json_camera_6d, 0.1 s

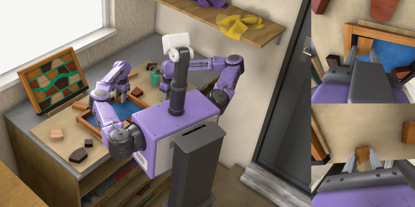R 62 -30 2195, -6 76 65, 58 -51 64, 38. L -196 -30 2173, -10 73 68, 74 51 -43, 41. Base. Camera 1457, 5 -75 -65
{"right": {"position": [0.062, -0.030, 2.195], "rotation": [-0.815, -0.411, 0.410, 0.577, -0.506, 0.641], "gripper": 0.038}, "left": {"position": [-0.196, -0.030, 2.173], "rotation": [0.661, -0.461, 0.592, 0.743, 0.511, -0.432], "gripper": 0.041}, "base": [0.000, 0.000, 0.000]}

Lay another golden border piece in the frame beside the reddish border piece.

{"right": {"position": [0.063, -0.055, 2.172], "rotation": [-0.815, -0.411, 0.409, 0.577, -0.507, 0.640], "gripper": 0.036}, "left": {"position": [-0.193, -0.033, 2.166], "rotation": [0.661, -0.463, 0.591, 0.705, 0.653, -0.277], "gripper": 0.041}, "base": [0.000, 0.000, 0.001]}
